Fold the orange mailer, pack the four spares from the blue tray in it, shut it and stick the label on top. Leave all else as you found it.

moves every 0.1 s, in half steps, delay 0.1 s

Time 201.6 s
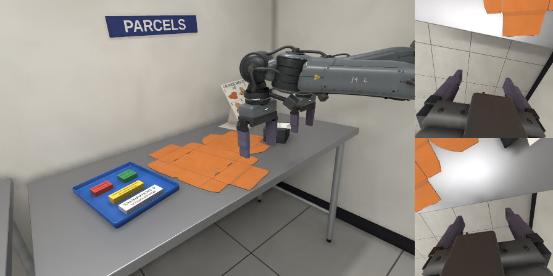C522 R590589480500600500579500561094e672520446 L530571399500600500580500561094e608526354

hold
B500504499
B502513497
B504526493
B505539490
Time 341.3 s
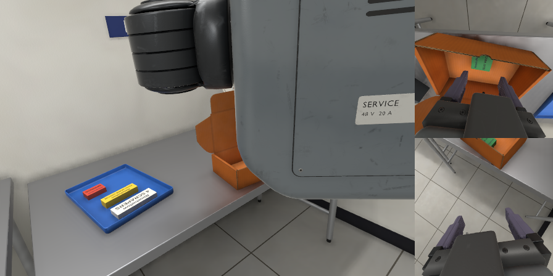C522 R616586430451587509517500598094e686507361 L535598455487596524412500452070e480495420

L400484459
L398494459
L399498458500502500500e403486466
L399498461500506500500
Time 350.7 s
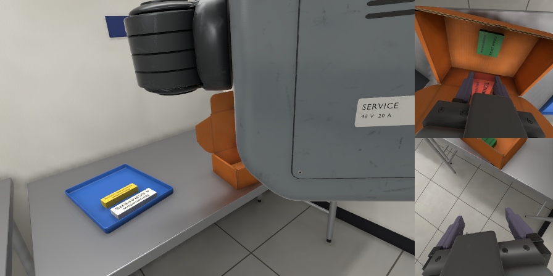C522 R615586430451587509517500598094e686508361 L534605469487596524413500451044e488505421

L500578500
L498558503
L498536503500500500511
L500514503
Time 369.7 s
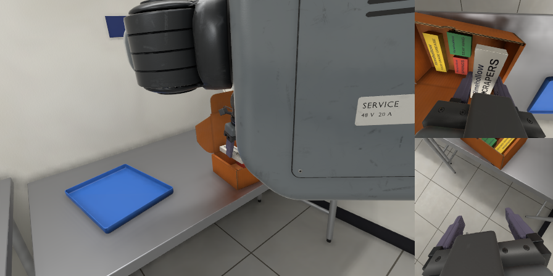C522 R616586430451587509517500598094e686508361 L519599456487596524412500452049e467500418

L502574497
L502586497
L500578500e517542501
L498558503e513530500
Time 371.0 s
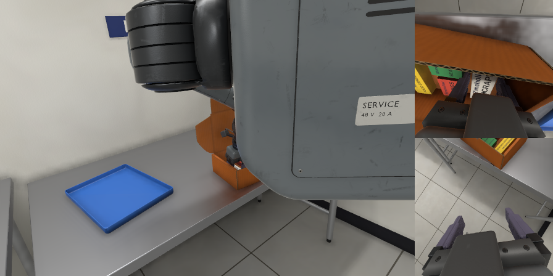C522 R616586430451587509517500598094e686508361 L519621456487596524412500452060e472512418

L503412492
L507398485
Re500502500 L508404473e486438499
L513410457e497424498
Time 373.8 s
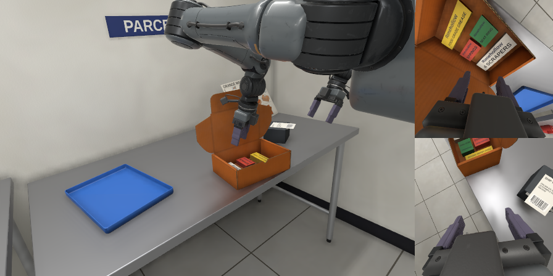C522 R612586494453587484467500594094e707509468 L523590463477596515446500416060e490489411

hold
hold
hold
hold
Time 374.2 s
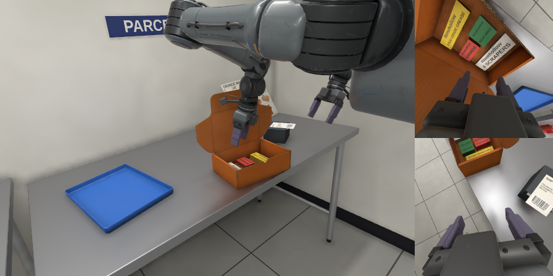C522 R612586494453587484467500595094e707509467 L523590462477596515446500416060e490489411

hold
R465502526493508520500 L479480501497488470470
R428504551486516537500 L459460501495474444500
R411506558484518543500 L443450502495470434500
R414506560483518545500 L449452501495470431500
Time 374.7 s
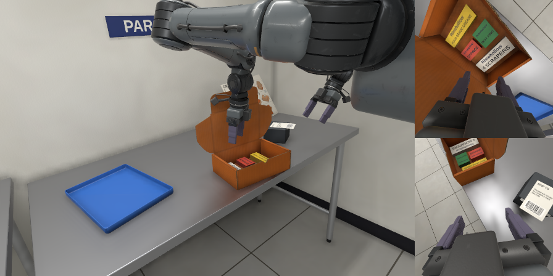C522 R602586501437576483475501597094e703515469 L517584462501599511459510409059e476491395

R420506562482520544500 L453454502495470431500
R418506561483520545500 L452454504495470431500
R415504561483520545500 L450452502494470432500
R415504561486518542500 L450452502494470432500
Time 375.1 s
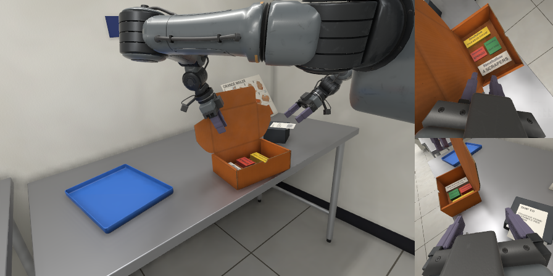C522 R584587514414549485487508599094e692529470 L507574463549586513490521403030e468497379

R420504565490514530500 L453454502494470432500
R427504563494508518500 L453454502495470431500
R454500540497504508500 L452452504495470431500
L455454506495470434500
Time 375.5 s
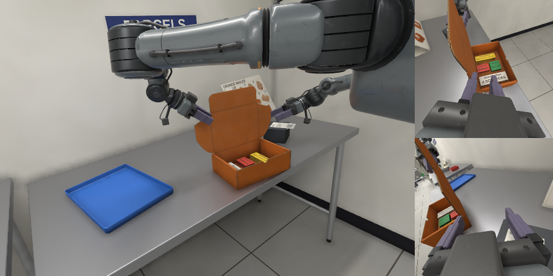C522 R567588527405530489493513599094e673535473 L496563463581552525522513403030e466505373

R503502500500502500500 L468458516494470432500
L483462529493472434500e508578473
L509470547496476446500
L533482556498482463500
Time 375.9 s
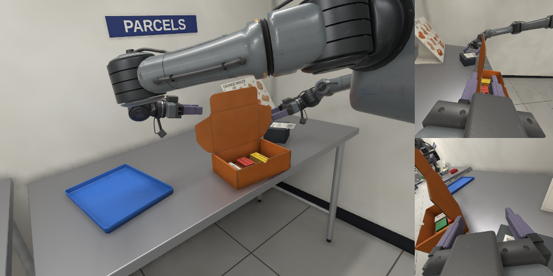C522 R567588528405530490494513599094e674536472 L489554468590511543544492410030e467521368

L531494539499490479500
hold
L503498502500500500500
hold
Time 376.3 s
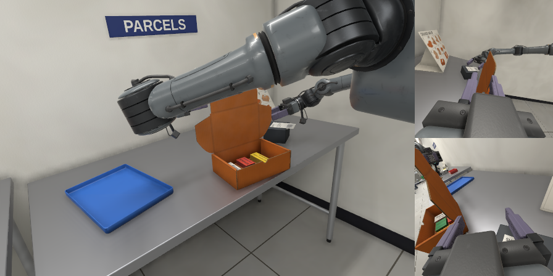C522 R567588528405530490494513599094e674536472 L494553475587500548548486413030e469528369

hold
hold
hold
R500500500
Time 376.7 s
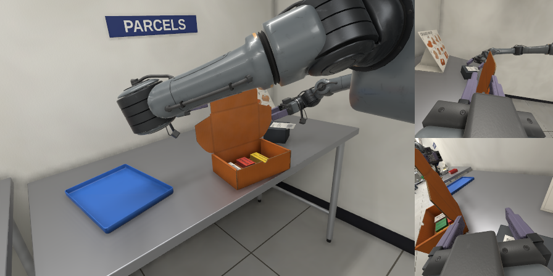C522 R567588528405530490494513599094e674536472 L494553475588500548548486413030e469528369

R502500501
L500500500
hold
hold
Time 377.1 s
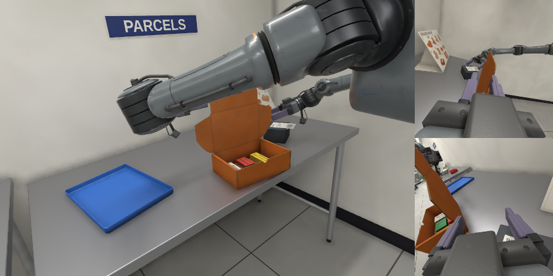C522 R567588528405530490494513599094e674536472 L494553475588500548548486413030e469528369

R485494493511500506500 L509498482511500506500
R469488484520500510500 L520498470518500509500
R465492470512500507500 L532498484512500507500
R471498465e509506494 L538498509505500504470
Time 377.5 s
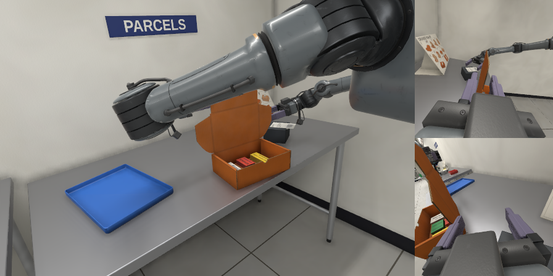C522 R563587525404526492493504600094e674537472 L497553471588500548548495413030e468529364

R497498455e539506489 L527498518
R520496437e565508481
R518498431e559508479
R500498434e535510484
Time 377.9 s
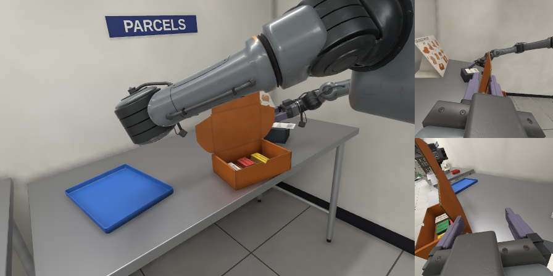C522 R564586512404527493494504600094e685539468 L502552473588500548548496412010e469531364

R477498442500498503500e513510490
R462498448500492503500
R438502450499472502500
R412504453499454502500
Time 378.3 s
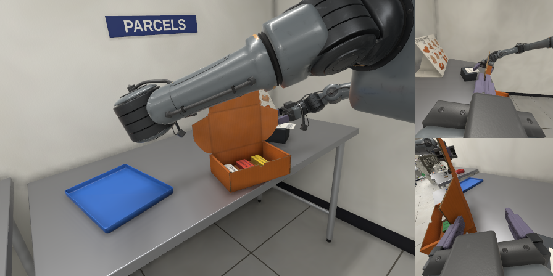C522 R557586501405525483484504599094e682540468 L501552472588501547547496412002e468529364

R411502475499448502500
R427502487500452500472
R454498485500464500500
R477498477500476500460 L506502502
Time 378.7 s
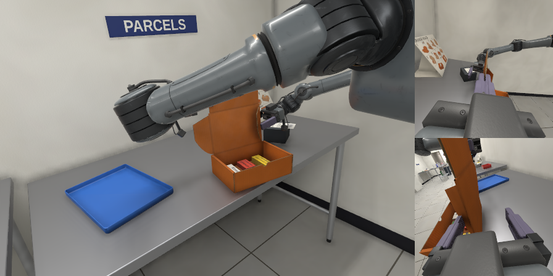C522 R543586497415523453453504588094e656535474 L501552473588501547547496412002e468530364

R496500482501488498460
R502498491501498498460
R504498495500500500460
R502500497500500500460 L503500500505500504500
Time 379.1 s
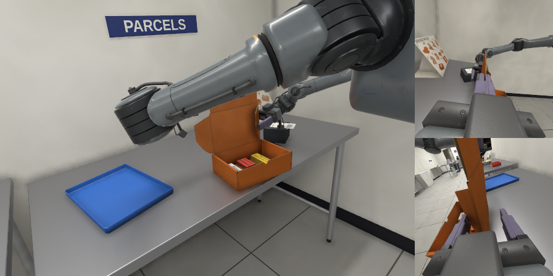C522 R542586493419524446445504584057e648532474 L502552473588500548548496413002e469531363

R498500499500502500460 L507502488531500519500
R499500502500502500460 L511504479560502533500
R499500502500500500471 L515508474570502541500
L511512476576498543500
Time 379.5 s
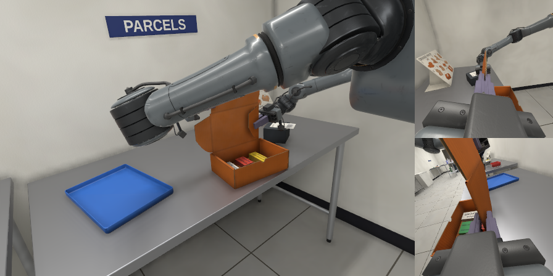C522 R542586493419524447446504584009e649532474 L504553469588499548544537419002e468530359

L511518476577498544500
L510522480574500544500
L508526486574500544500
L506528489576500543500
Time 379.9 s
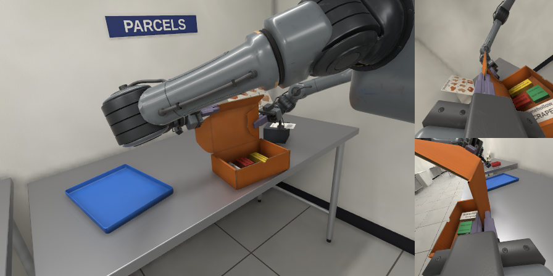C522 R542586493419524447446503584008e649532474 L506557465588499548528582450002e467528355

R500498500 L503530492576498543500
L501532496574498541500
L499532502573498543500
L496532505573498543500
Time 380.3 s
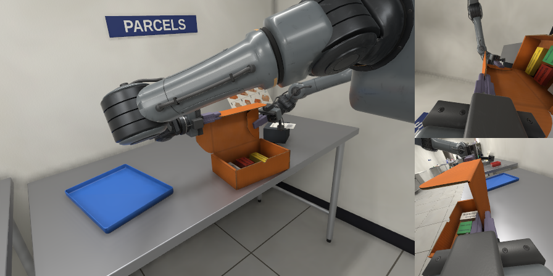C522 R542586493419524447446504584008e649532474 L507564463588499548494599512002e467527355

L494530511576498543500
L492528514576498543500
L489526517574498541500
L490522520569498538500
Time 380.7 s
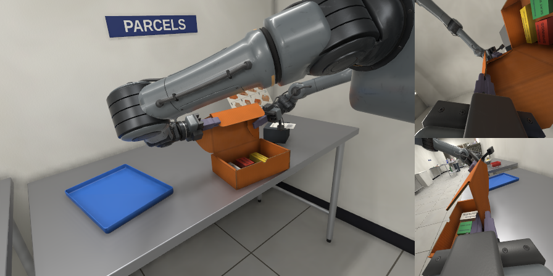C522 R542586493419524447446504584008e649532474 L506570466588500548466571562002e467528360

L492512514545498524500
L498504503509498504500
L506490489461500478500
L510478480424500457524
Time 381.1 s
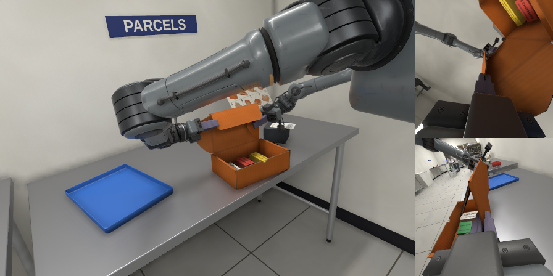C522 R542586493419524447446504584008e649532474 L505570467587501549462565566002e467527361

L511470479412500448500
L511468483414502447500
L500476487439502461500
L485486486467502477500
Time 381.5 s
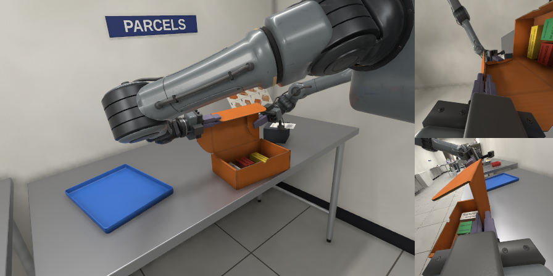C522 R542586493419524447446504584008e649532474 L507565464587501549488597519014e466527355

L458494476
L441500468502500501500
L457502477505500504500
L486500492
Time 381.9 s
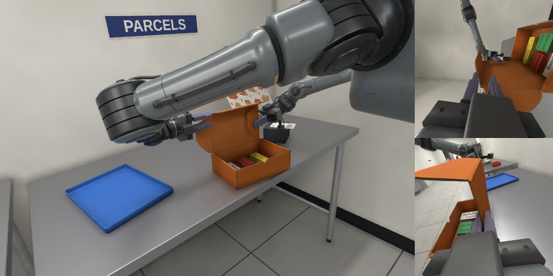C522 R542586493419524446446504584008e649532474 L497564458587501548493599511026e466525351

hold
hold
L482512474520496523540
L464526448539494545540
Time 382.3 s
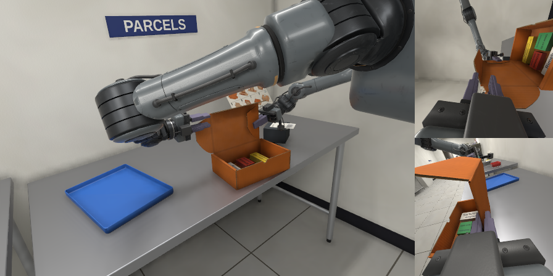C522 R542586493419524446446504584008e649532474 L496565456587503549486597518026e465523349

L450534447543492553540
L446538466544492554540
L444540500544492554540
L445542529544492554540
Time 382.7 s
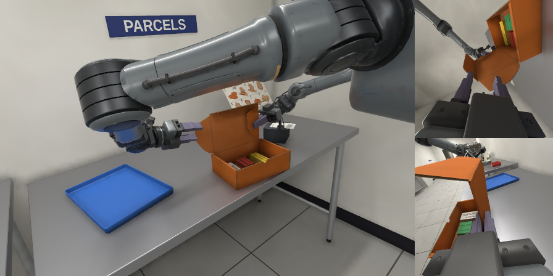C522 R542586493419524446446504584008e649532474 L484573449579519559449573545061e464516342

L446542544546492552533
L446542547546492552500
L446542547544490554500
L448538551541490552500
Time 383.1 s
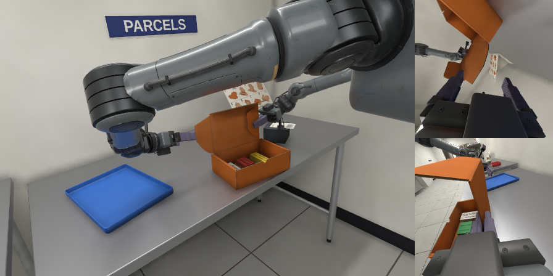C522 R542586493419524446446504584008e649532474 L472583459565526571424528559094e464520348

L457526566530494536500
L472514577517496518500
L499504560507498508500
L524500531
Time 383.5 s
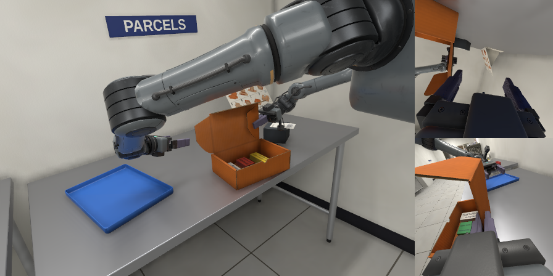C522 R542586493419524446446504584008e649532474 L466586473558526577420504559094e466526359

R501500498 L537502514e498492503
L543502503
L545496477
L544496448
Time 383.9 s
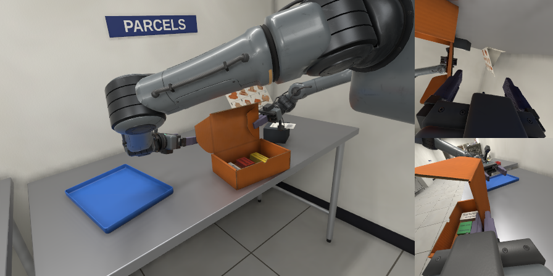C522 R542586493419524446446504584008e649532474 L475586472558526577419504559094e465523357

L547498448
L552498464
L561496486500504500500
L568498504500510500500
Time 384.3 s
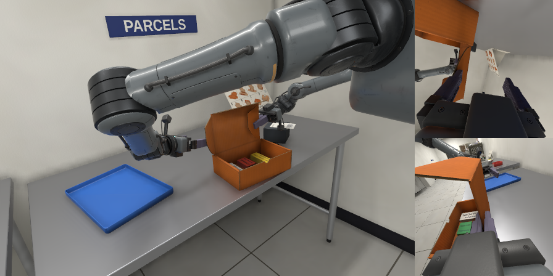C522 R542586493420524445444504583008e648532474 L486586464558527577419504559094e464520348

L571498526500528497500
L569500545501546496500
L560500556502550497500
L550500553501548498472
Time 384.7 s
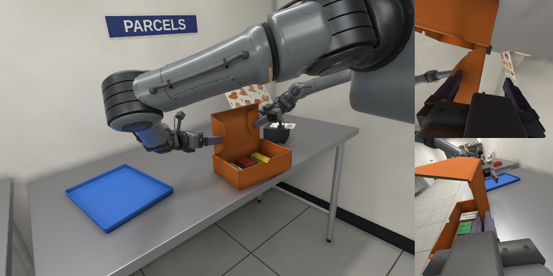C522 R542586493420524445445504583008e648532474 L501586472578525558440505580094e466524364

L540498530501538498500
L530498507500526500460
L516500492500512500460
L509500492500504500460
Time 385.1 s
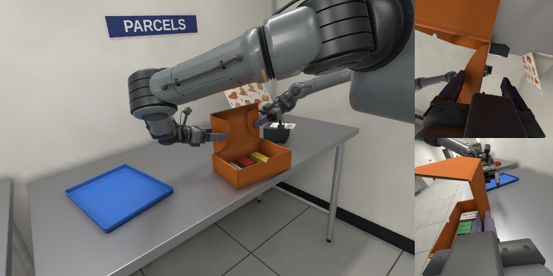C522 R542586493419524446446504584008e649532474 L508586475589524540458505591068e470524378

L502500494500500500460
L501498498500498500460
L498498499500498500469
hold
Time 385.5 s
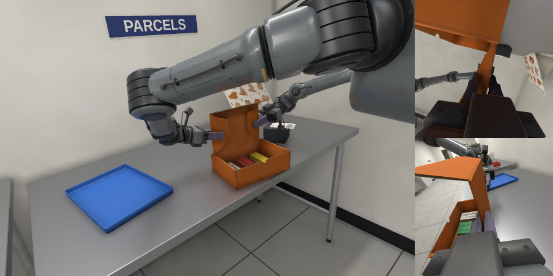C522 R542586493419524447446504584008e649532474 L508586474589524540458505591011e470523377

hold
R500500503500502500532 L499500502
hold
R502500501
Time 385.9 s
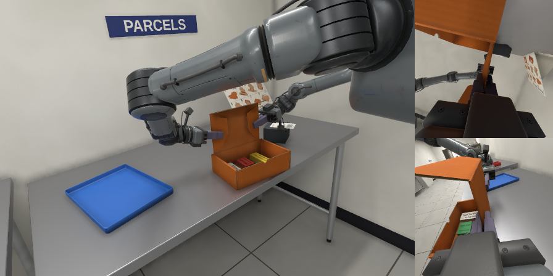C522 R542586493419524447446504584008e649532474 L508586474589524540458505591009e470523377

R502498501500500500500
hold
hold
hold
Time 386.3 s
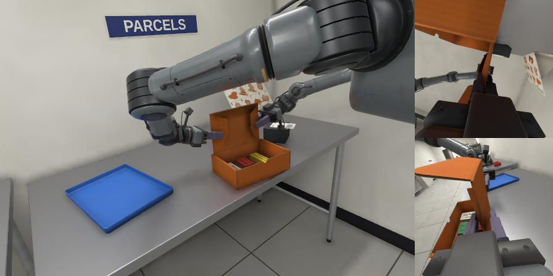C522 R542586493419524446446504584036e649532474 L508586474588524540458505590009e470523377

hold
R503500500500500500520 L500500500500500500531
R519500505
R540500513 L495500496500500500540
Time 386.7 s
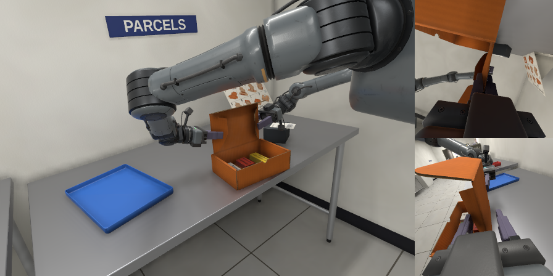C522 R544586493419524446446504584060e651532474 L508586474588524540458505590009e470523377

R562500525 L482498484500500500540
R575502530502500497500 L465498470500500500538
R573514503513502480500e577460514 L444500462
R567524468525502461500e592442515 L433494456499500502540
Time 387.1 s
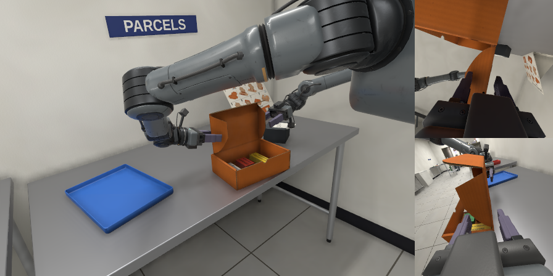C522 R559587497420532448447504585060e664528477 L500586468588524540458505590060e468522373

R566530453531502453503e584436509 L446462461498500509534
R562532449533502450500e562442505 L467428470495496519500
R540534445533502450500e528452503 L485416481492492534500
R516538437532502451500e490462507 L499420482489492547500
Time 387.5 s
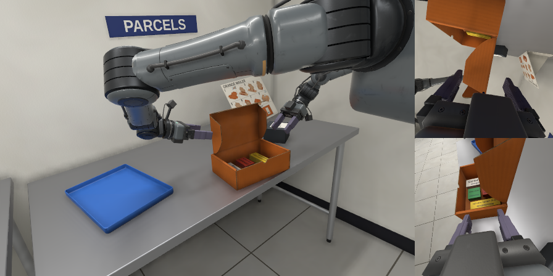C522 R571594486438569463450502587063e677515478 L492573461582538542454501589094e463507362

R491542436526502459500e457478510 L514426485487492553500e495422451
R478542443520502470500e444492507 L526430489486492555500
R484540465512502481500 L540440500486492555500
R494534488 L553454513489490554500
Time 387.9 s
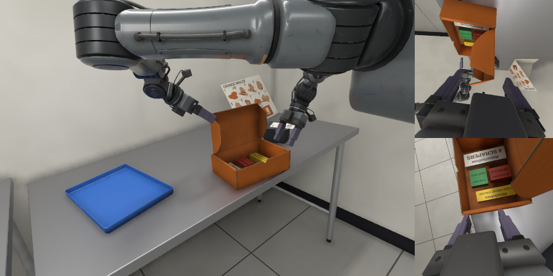C522 R568603474456586476452500588063e667513480 L498558459557571542450490586094e463492354

R502520501 L563478526489490554500
L567498534487490553500
L566512538487490553500
L562522537489490554500
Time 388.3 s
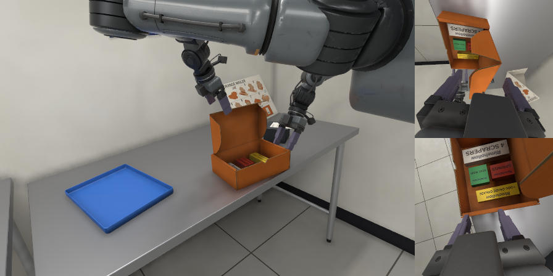C522 R568605474456586475452500588063e667514480 L512556466520591537450477583094e468480373

L554534539489490554500e586444651
L540550540490490550500e599462647
L522570540493494532500
L509584534497498513500
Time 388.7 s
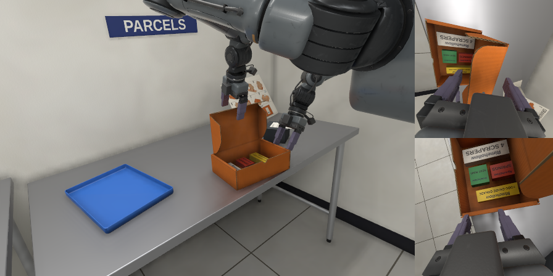C522 R568605474456587476452500588063e667514480 L520565474486594531454466582094e483472397

L501558518
L501520506500500500500
hold
hold
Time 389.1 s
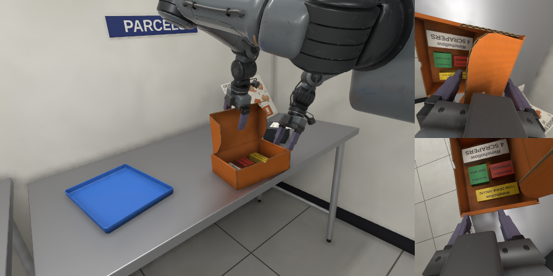C522 R569605474456587476452500588063e667514480 L521575477483594530455465582094e489477407

hold
hold
L519496462497500498500
L540496425492498494500
L548506411488498493500
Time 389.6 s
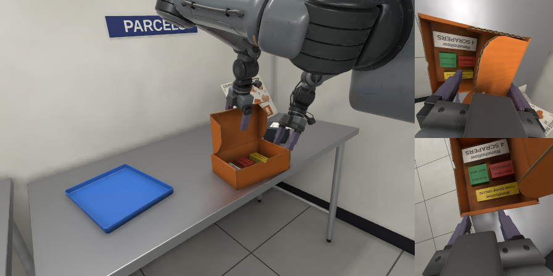C522 R569605474456587476452500588063e667514480 L525574469485595528454469583094e487477405

L548520414485500493500e498496496
L544530423483500492500
L538538434483500489500
L530542445483500489500
